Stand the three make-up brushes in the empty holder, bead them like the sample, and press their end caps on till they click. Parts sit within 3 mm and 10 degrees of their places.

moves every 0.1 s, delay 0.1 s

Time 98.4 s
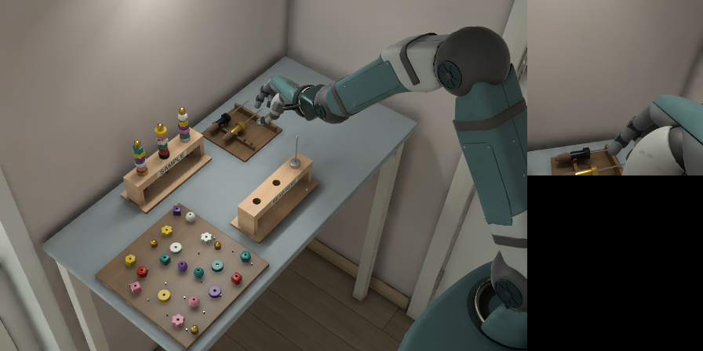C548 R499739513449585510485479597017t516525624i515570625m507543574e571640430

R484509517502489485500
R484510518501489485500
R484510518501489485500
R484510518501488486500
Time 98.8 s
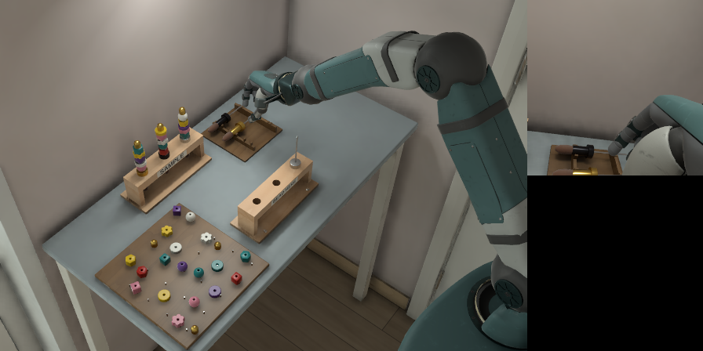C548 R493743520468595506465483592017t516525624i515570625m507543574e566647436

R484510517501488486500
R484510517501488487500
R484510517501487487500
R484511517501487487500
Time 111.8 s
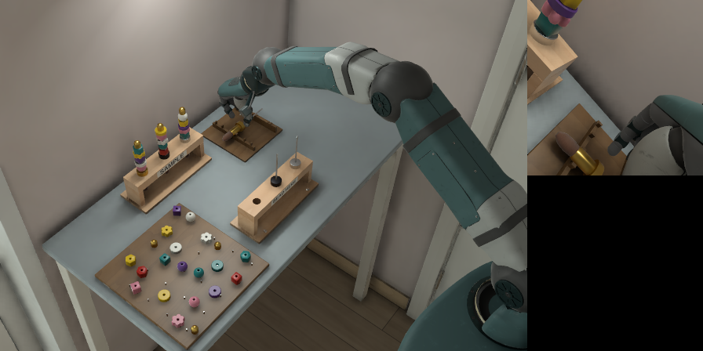C548 R487760531513599508423505564017t515524625i515569625m506544574e555669448

R502513501
hold
R500503500
hold
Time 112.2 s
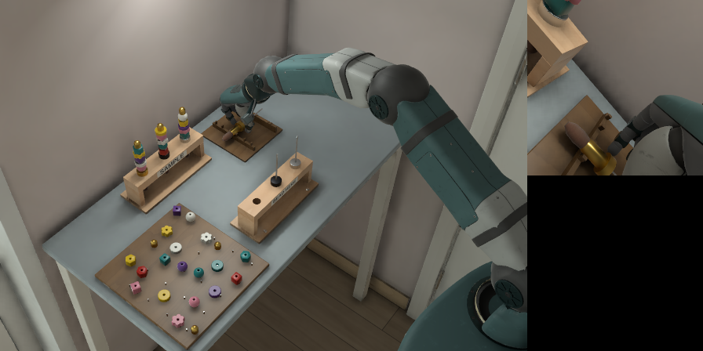C548 R488765531513599508423505564017t515524625i515569625m506544574e555671449

Rt501506500i500496500
hold
Rt500506500
Rt500505500i500496500
Rt500500499i500496500
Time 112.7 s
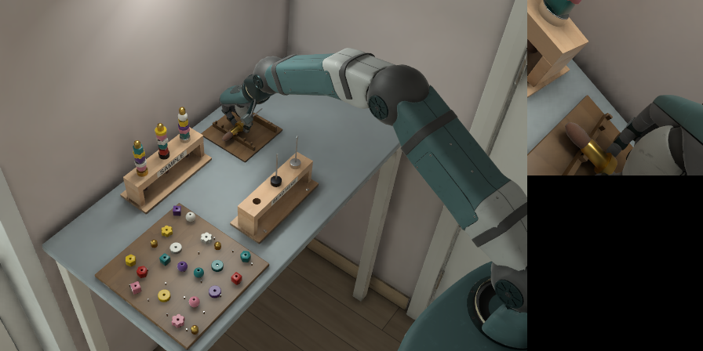C548 R488765531513599508423505564011t515529625i516566625m506544574e555671449

Rt500503499i500498499
Rt501508498i501494498m500500498
Rt501514497i501490497m500500497
Rt501514496i501489497
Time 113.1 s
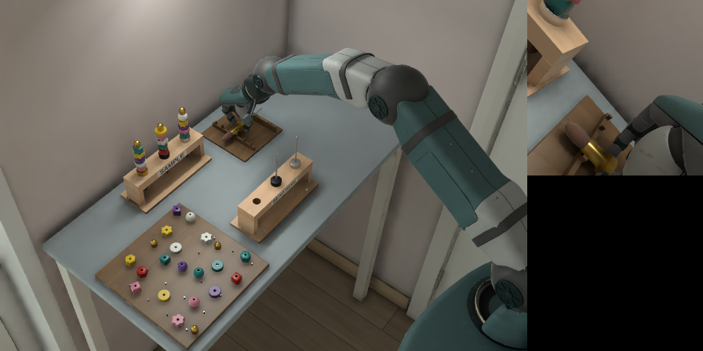C548 R488765531513599508423505564010t515530624i516565625m506544574e555671449

Ri502488496m500500497
Rm500500497
Rm500500497
Ri501488497m500500497
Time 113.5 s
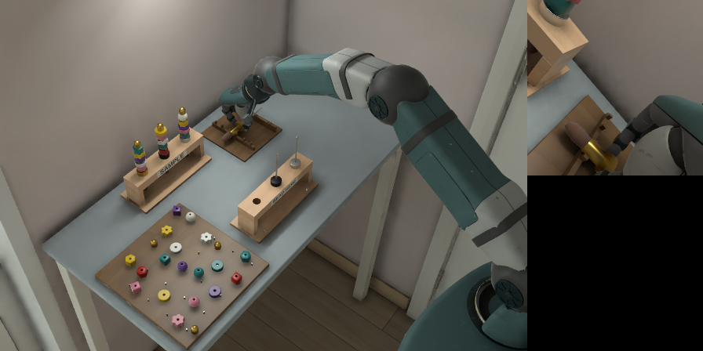C548 R488765531513599508423505564008t515531624i516564625m506544569e555671449

R500494500
R500483499m500500497
R501474494503497500500
R502471485508492500500i502487496m500500497
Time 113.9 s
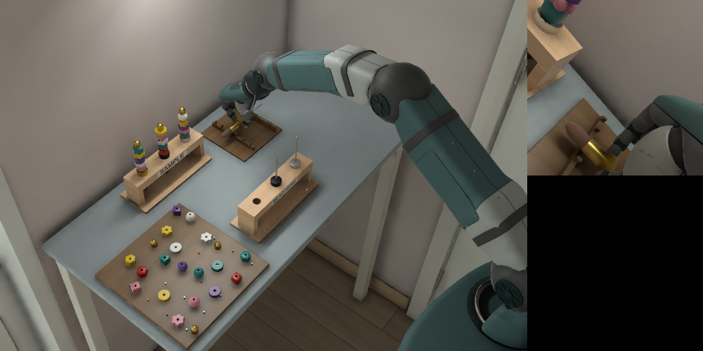C548 R488761531513599509423505564008t515532624i515565625m507544566e555670449

R503474478511489500500
R504478475513488500500
R504482474514487500500m500501499
R504483473514487499500
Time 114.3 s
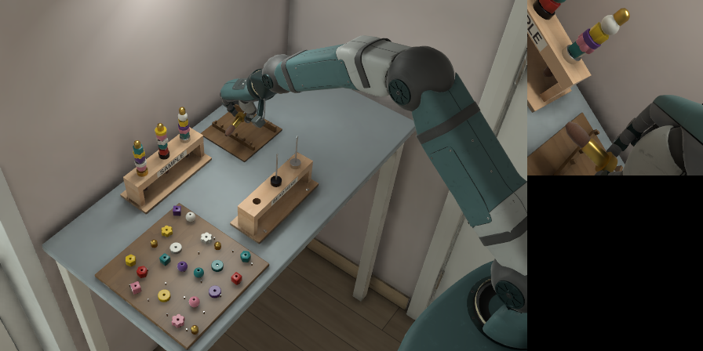C548 R489750522510596527414495551008t515532624i515565625m507544564e559656441

R504483473514487499500
R504484474515488499500
R504486474515488499500
R504488474515488499500
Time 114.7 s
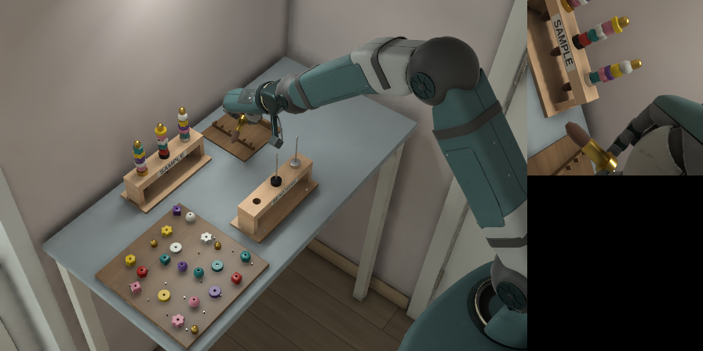C548 R491743512504587548406486532008t515532624i515565625m507545563e563645432

R504489474515489499500
R504489474516489499500
R504490474516489499500
R504490474516490499500
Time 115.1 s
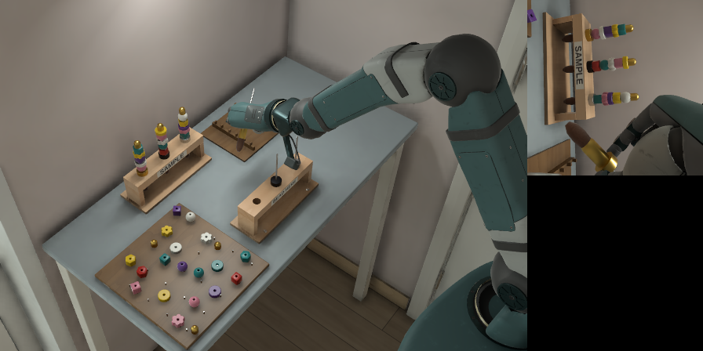C548 R492738502495574567402483512008t515532624i515565625m507545563e567638424

R504490475516490499500
R504490475517491499500
R504491474517491499500
R505491474517492499500
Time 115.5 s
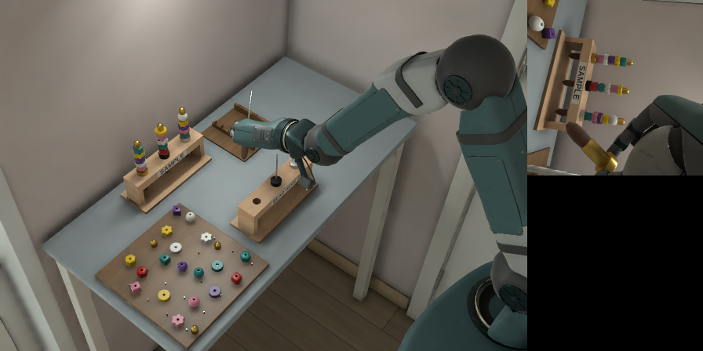C548 R494733492486556582402483495008t515532624i515565625m507545563e569635419

R504492475518492499500
R504493475518492500500
R504496475518493500500
R505499475518493500500
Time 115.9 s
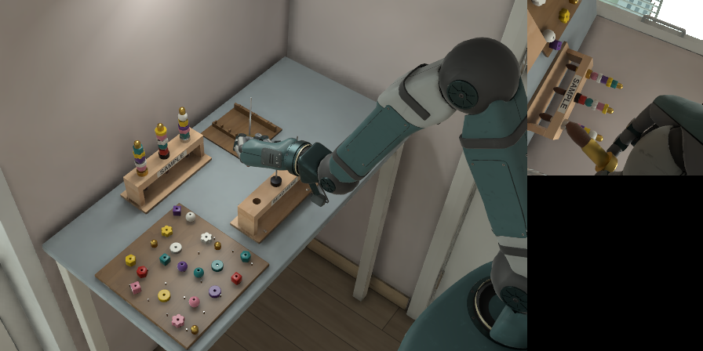C548 R495729481476534591403487479008t515532624i515565625m507545563e569633415

R504505475519494500500
R504510475519494501500
R504514475519495501500
R504516475519495501500
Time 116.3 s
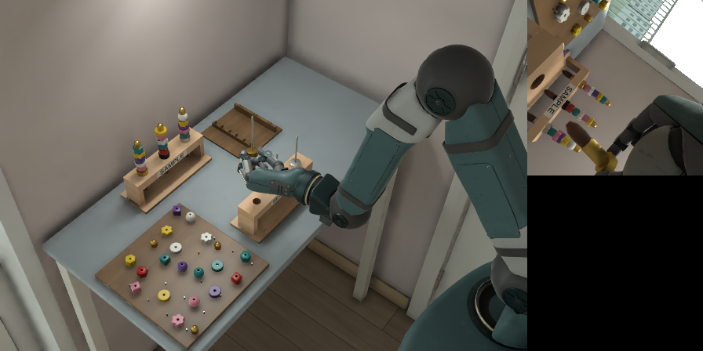C548 R497729472469512594405493470008t515532624i515565625m507545563e563637417

R503515478517496501500
R503512483513497501500
R502507489509498501500
R501503495504499501500
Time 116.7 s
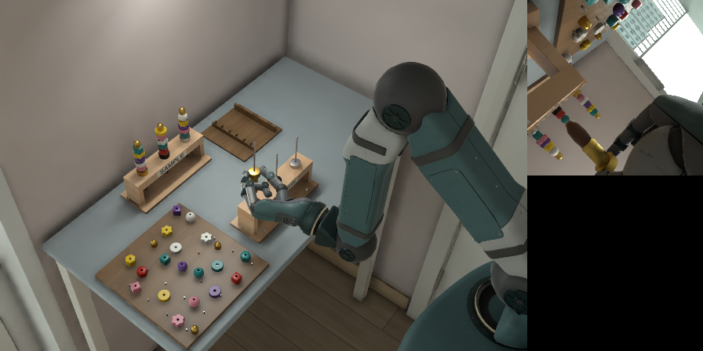C548 R498735463464488592407500463008t515532624i515565625m507545563e551648421

R500501499
hold
hold
R501505501t500509498i502489497
R503511502501501500500t500508498i502491497
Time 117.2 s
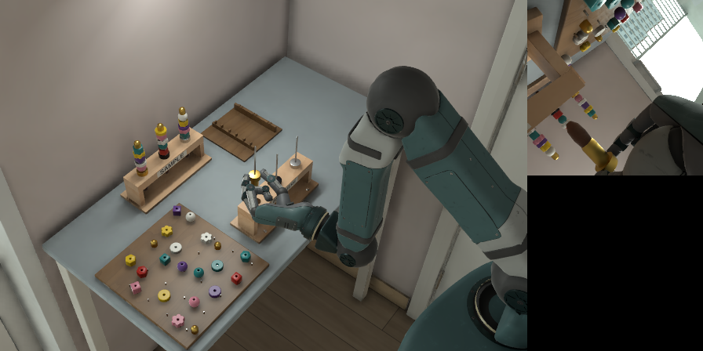C548 R498735462463486592407500463008t515532624i515565625m507545563e549650421

R502515503t499506499i501492498
R501516502i501493498
R500518500i501494499
R500520500t501506499
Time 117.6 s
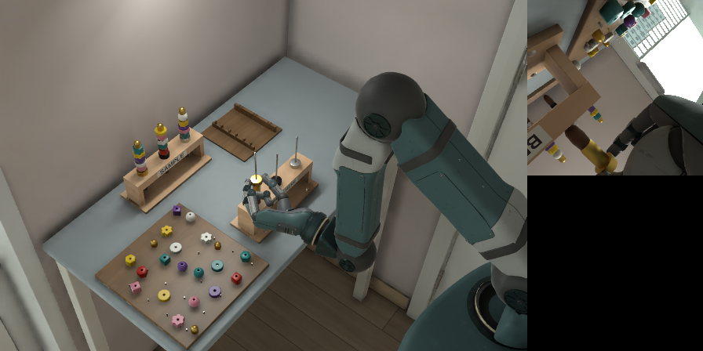C548 R499740463464485592407500464009t514530624i515564625m507545563e545655424

R500522500m500500501
R500521500499500500500i501494499
R500515500493500497500m500500502
R500507500487500495500t500505498
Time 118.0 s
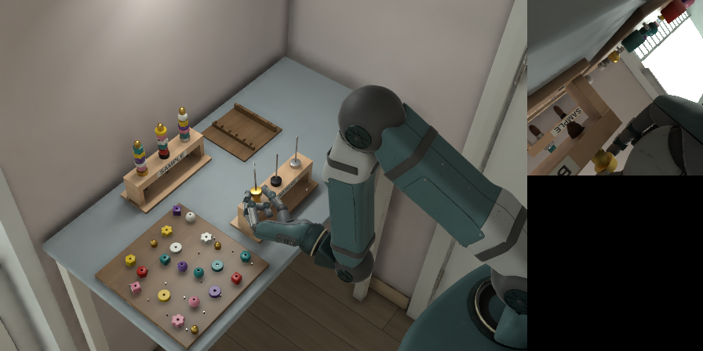C548 R499749463464485592407500464009t514530625i516565625m507545564e540664427

R501502500483500494500t501505498i500495498
R500502500483500494500t501504499i500496499
R500501500489500496500t500501500i500499500
R500500500496500498500t500499500i501501500m500500499
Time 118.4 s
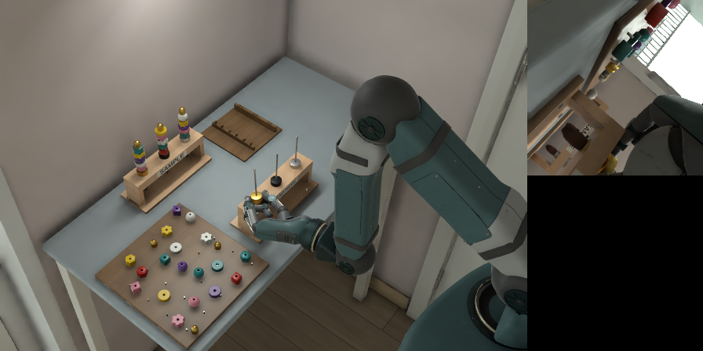C548 R499752463464507593407500464010t514530624i516565625m507545565e545656425

Rt500497500i501503500
Rt500495500i501505500
Rt500494500i499505500m500499504
Rt501496500i499502500m500499507
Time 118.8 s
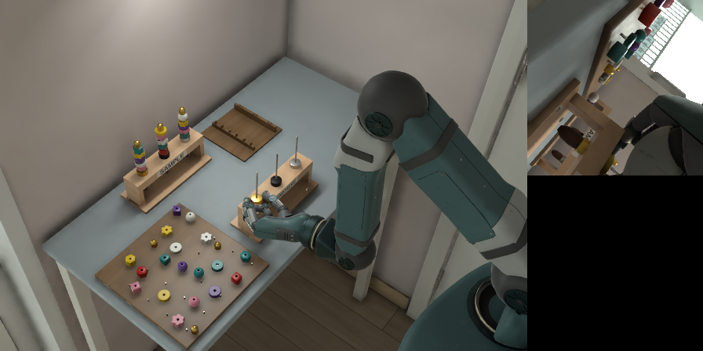C548 R499753463464511593407500464014t514527624i516568625m507545564e546654424

Rt501499500m500499507
Rm500500506
Rm500500503
Rm500500502
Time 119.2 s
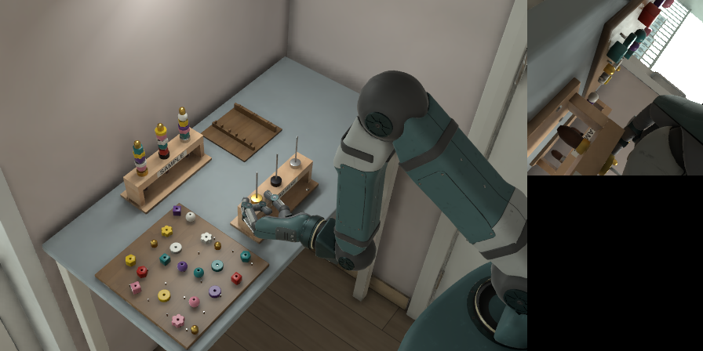C548 R499753463464511593407500464018t515524624i516570625m507544572e546654424

hold
hold
R500489500
R500476500
R501461499
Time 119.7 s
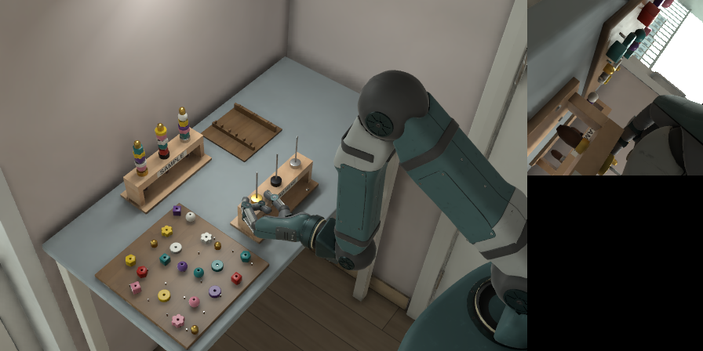C548 R499751463464511593407500464017t515524624i516570625m507543573e547652423

R500452499499500500500
R498452499496500501500
R495459498492500503500t500501500
R492471496487500504500t500505499i500496499
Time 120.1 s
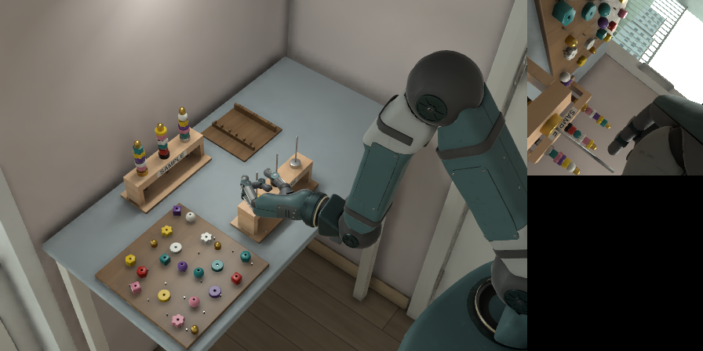C548 R499733462464513592407499464017t515524624i516570625m507543573e562637414

R490482495483501505500t500502500i499497500
R489490495482501505500t500503499i500497499
R488494495482501505500t500499500i500501500
R487497494481502505500i500500501m499500501
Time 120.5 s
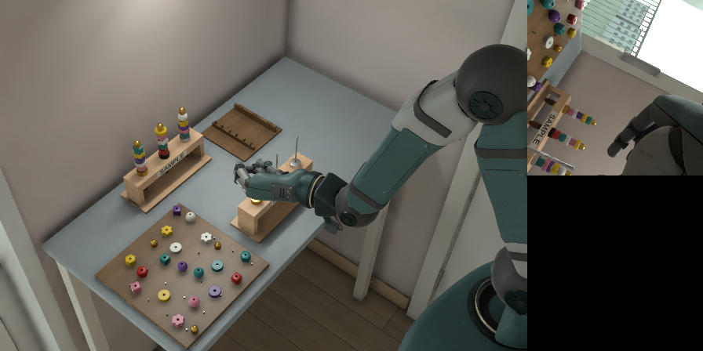C548 R495725460464530588407485467013t515527624i515567625m507543573e573629406

R488500494481502505500i500500501
R488503494482502505500
R488506494482503504500
R487508494481503504500
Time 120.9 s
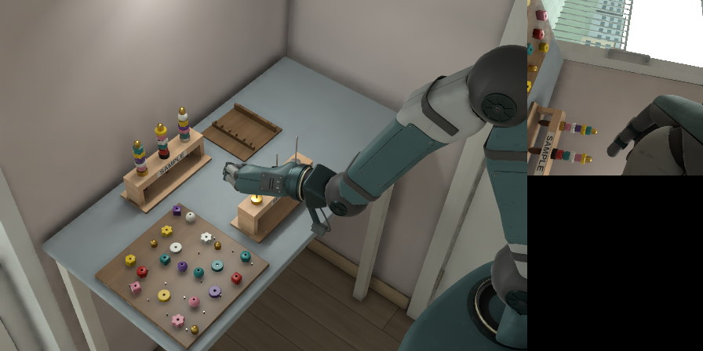C548 R490726458463550578408471475014t515526624i515568626m506543574e575628404

R488509495481504504500
R488510495482504504500
R488511494482504504500
R488510494482505504500
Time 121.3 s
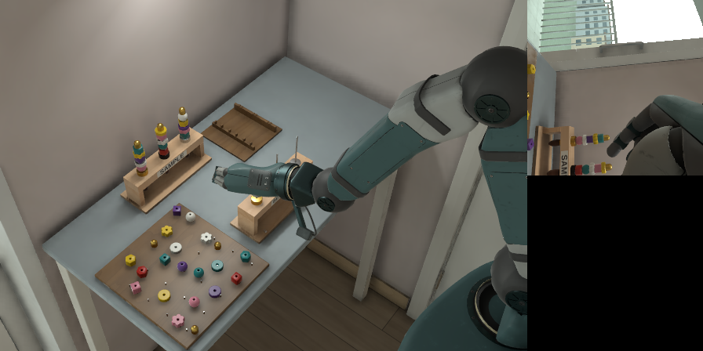C548 R485730455464567564409461490014t515526624i516567626m506543574e573629405

R488510495482505504500
R488510495482506504500
R488511495482506503500
R488511495483506503500
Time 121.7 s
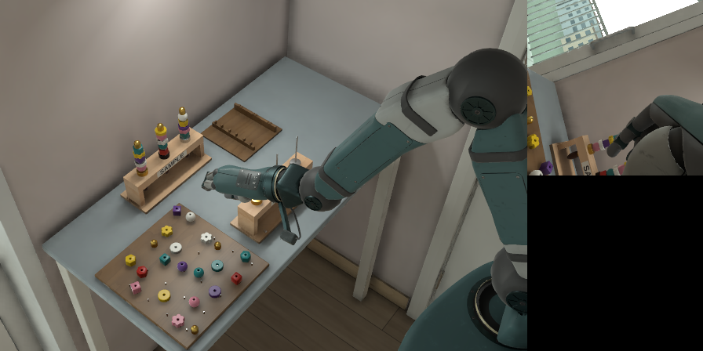C548 R480735452464580548411455508014t515526624i516567626m506543574e569631406

R489511495483507503500
R489511496483507503500
R488511495483507503500
R488511495483508503500
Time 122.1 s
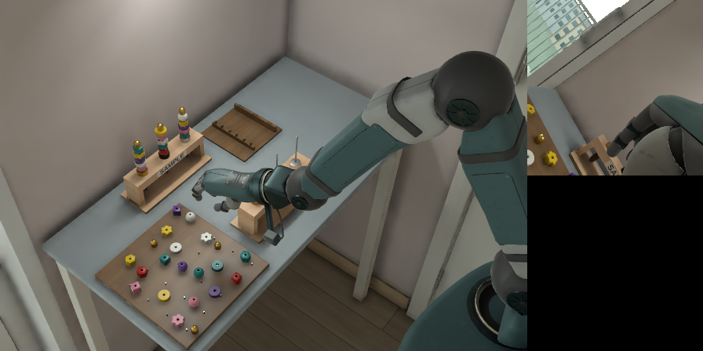C548 R475740450464589530414456527014t515526624i516567626m506543574e565633408

R488511495483508503500
R489511496483508503500
R489512496483509503500
R488512496483509502500
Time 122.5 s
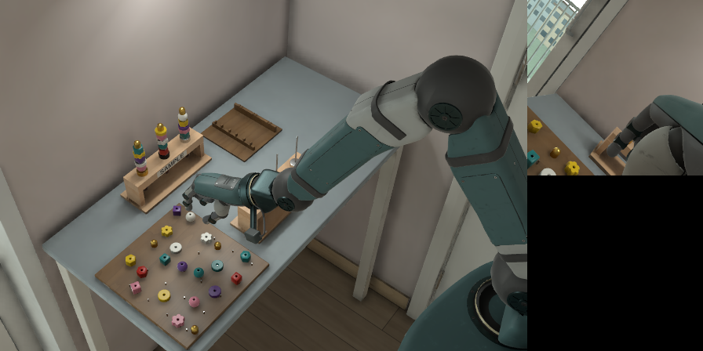C548 R470745447463592511420462547014t515526624i516567626m506543574e560636409

R489512495483509502500
R488511495484509502500
R489512495484510502500
R489512495484510502500
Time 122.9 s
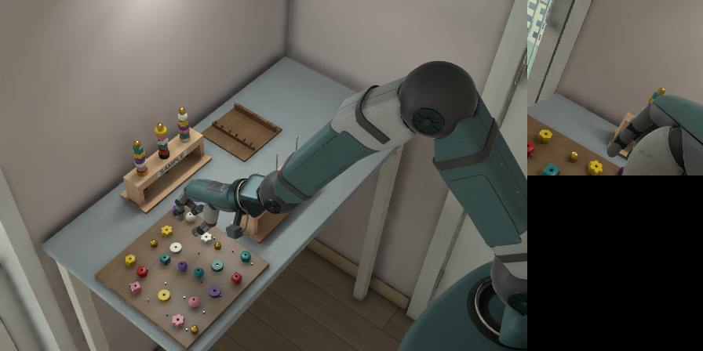C548 R466749445461592496428472563014t515526624i516567626m506543574e556639410

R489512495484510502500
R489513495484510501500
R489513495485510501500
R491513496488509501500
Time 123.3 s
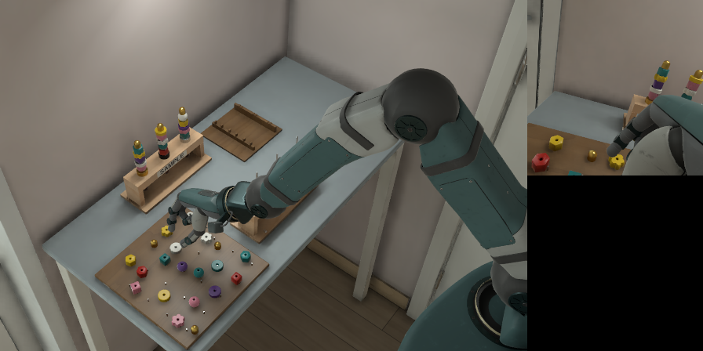C548 R460755442456587479440489579014t515526624i516567626m506543574e551643411

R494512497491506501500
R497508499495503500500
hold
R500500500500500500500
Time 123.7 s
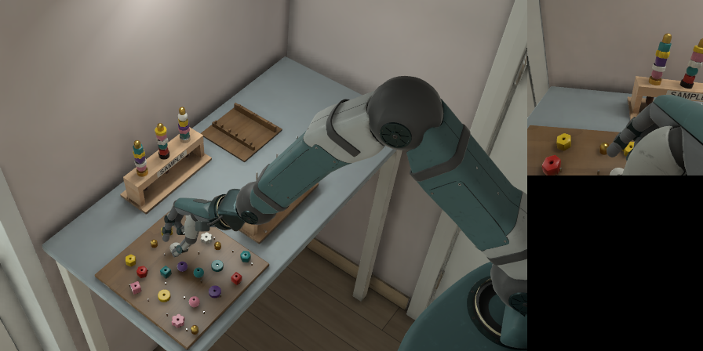C548 R457760440453584471448500585014t515526624i516567626m506543574e547647412

hold
R501500499
R502500493500500501500
R503500486499500503500
R504502482498500503500
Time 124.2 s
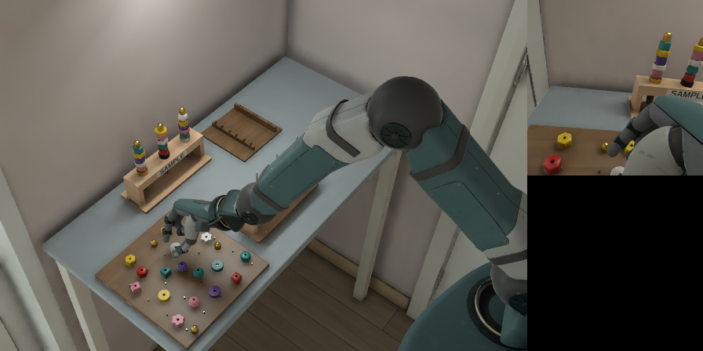C548 R457760439453583471448500585014t515526624i516567626m506543574e547646412

R504503483498499503500
R502502488
hold
hold
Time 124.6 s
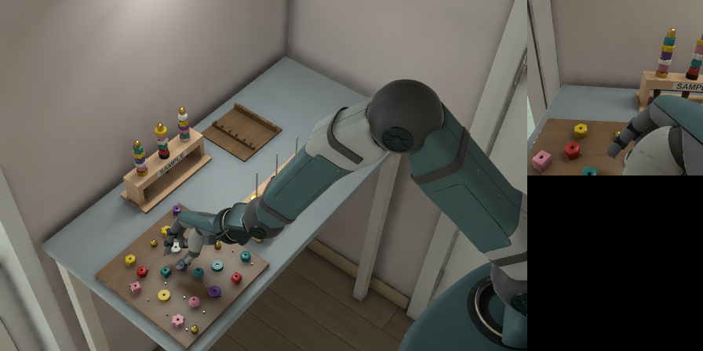C548 R459761433450581469447500585014t515526624i516567626m506543574e547646409

hold
R498504498
R495509496500499500500
R493511496
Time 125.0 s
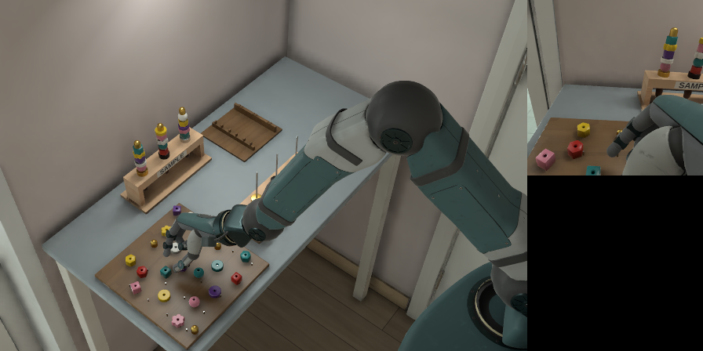C548 R458762432450581469447500585014t515526624i516567626m506543574e547646409

R494511496500499500500
R494510496500499500500
R495509496500499500500
R496505498
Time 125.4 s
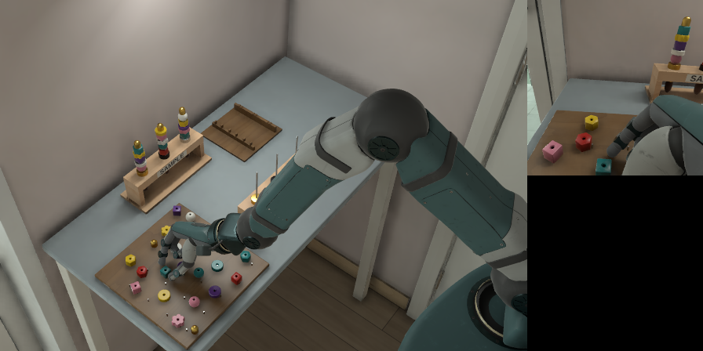C548 R456766430451581468446500584014t515526624i516567626m506543574e543650410

hold
hold
Rt500504501i500494500
hold
Rt500504500i500494499
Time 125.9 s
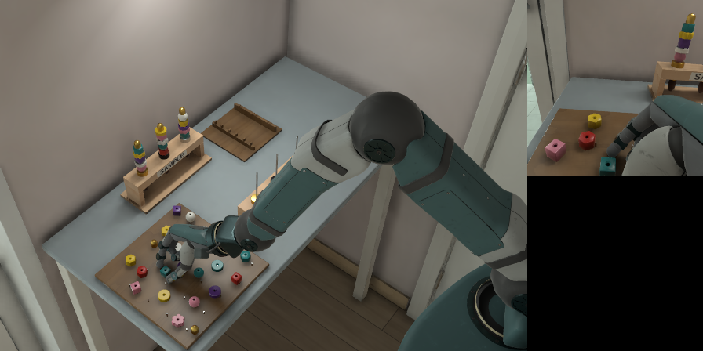C548 R455767430451581468445500584014t515526624i516567626m506543574e542651410

Rt500506500i500493500
Rt500506500
Rt500501500i500499500
Rt500504498i501496498m500500499
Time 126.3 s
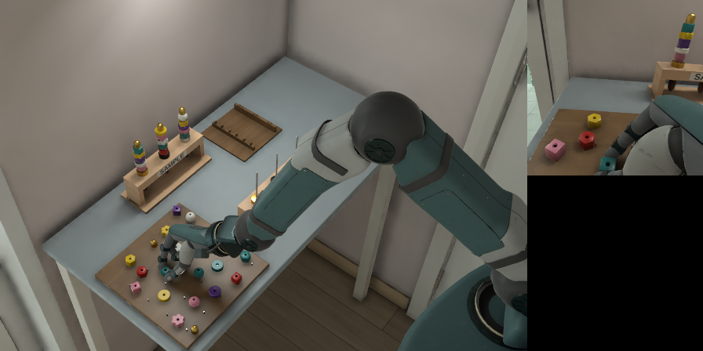C548 R455767430451581468445500584005t515531625i515560626m506543574e542651410

Rm501500497
Rt500508498i501493498
Rm500500497
Rm500500497
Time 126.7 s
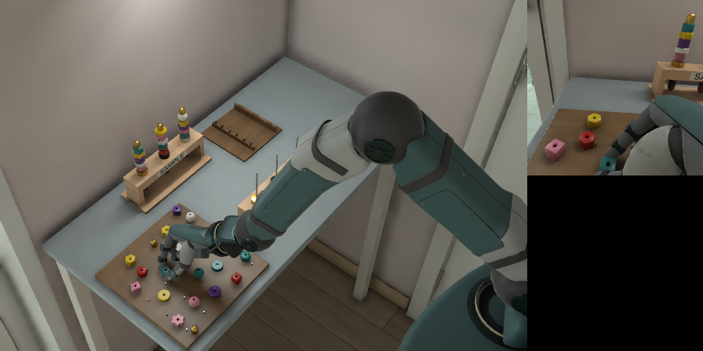C548 R455767430451581468445500584005t515532624i516559625m507544572e542651410

Rm500500497
hold
R500498500m500500498
R501490501
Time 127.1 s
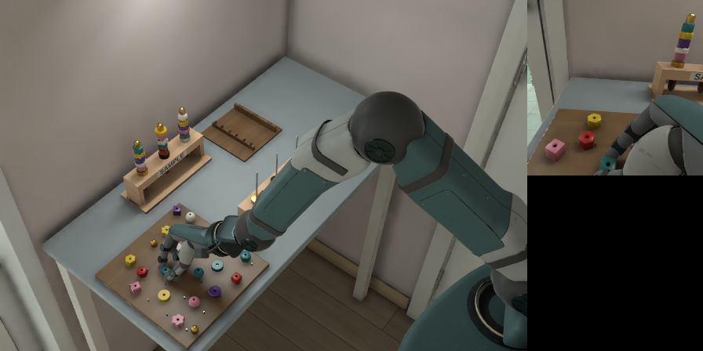C548 R455767430451581468445500584004t515532625i516559626m507544569e542651410

R504480503
R512472510500502500500
R522468517500505500500
R529468523500506500500
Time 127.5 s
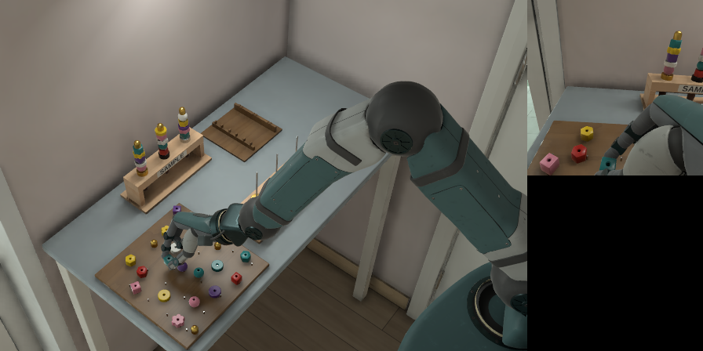C548 R458758433450581469447500585004t515532625i516559626m507544568e547646409

R533470527500507500500
R534471529500508500500
R534472529500508500500
R534472528500508499500
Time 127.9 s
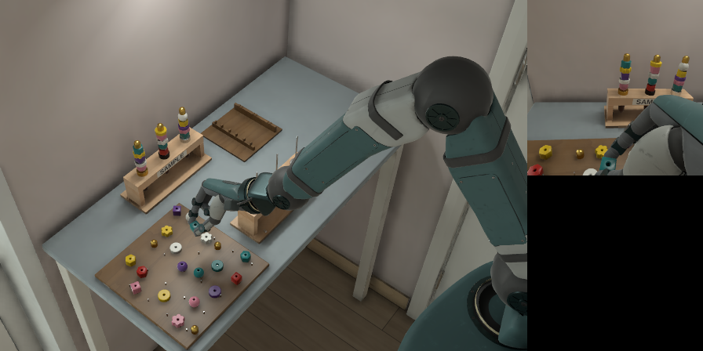C548 R471746444446581475457500590004t515532625i516559626m507544568e560636409

R534471529500509499500
R534471529500509500500
R535471529500509500500
R535473530500509500500
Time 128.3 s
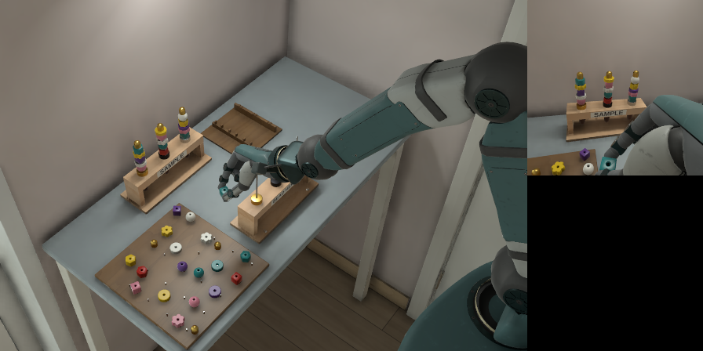C548 R485734455444580481468500595004t515532625i516559626m507544568e574629407

R536476531500510499500
R538483532500510499500
R540490533500511500500
R541496535500512500500
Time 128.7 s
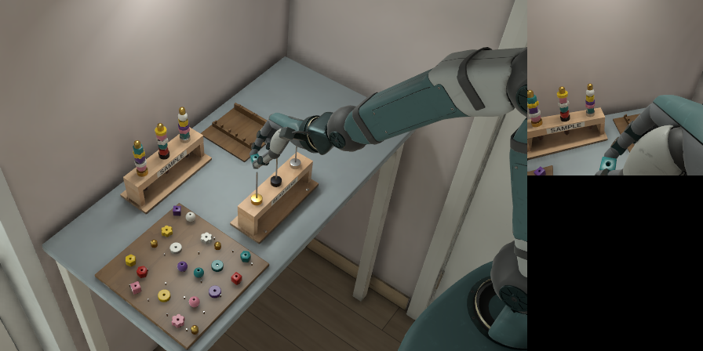C548 R498725466442581488480500598004t515532625i516559626m507544568e586625403

R542498536500512500500
R542498535500512499500
R540498533501511500500
R533499528501509500500
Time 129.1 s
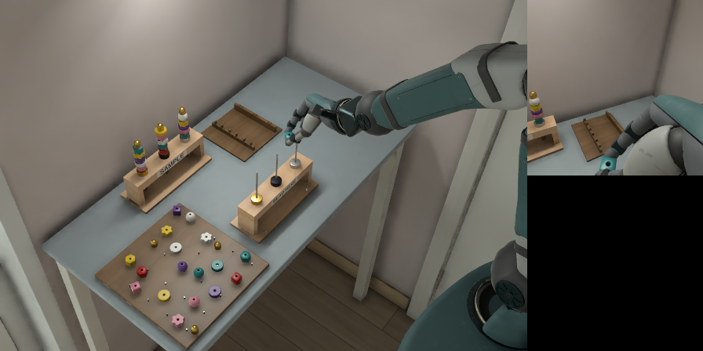C548 R517724482441581499499501600004t515532625i516559626m507544568e591624403

R524499521500507500500
R514500512
R506500505
hold
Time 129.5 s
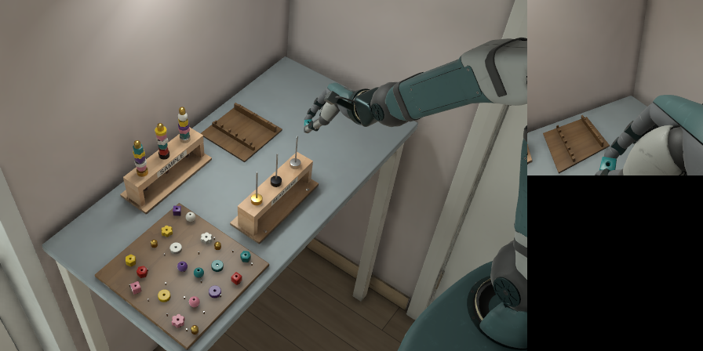C548 R524723489441581504507500600004t515532625i516559626m507544568e593624404

R501500501500500500500
hold
hold
R494503500500499500500
R488507500500498500500
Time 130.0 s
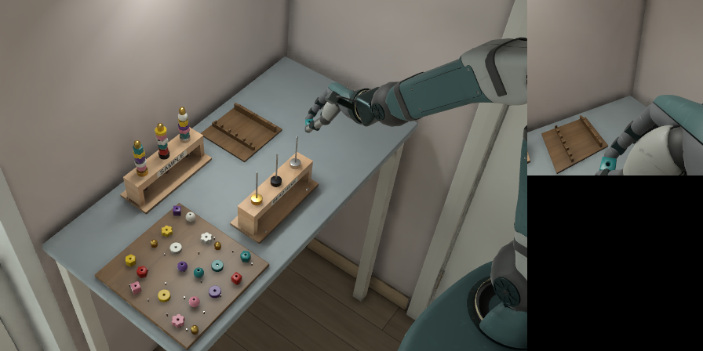C548 R525723490441581504508500600004t515532625i516559626m507544568e593624404

R485509500500497500500
R486509499500497500500
R492508499
R497507500
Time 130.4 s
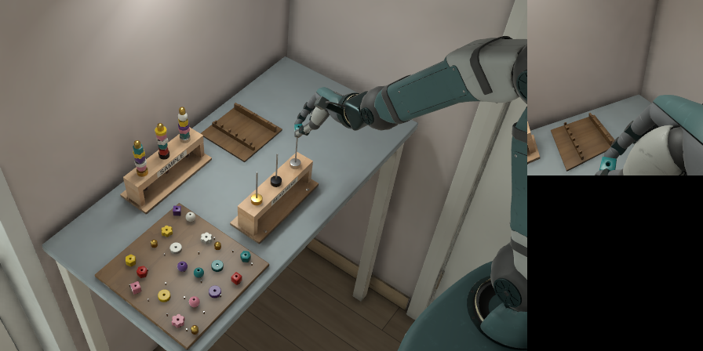C548 R519727489441581502504500600004t515532625i516559626m507544568e589625408

R500507500
R500509500t501506498m500500499
R500511500
R500512500500499499500
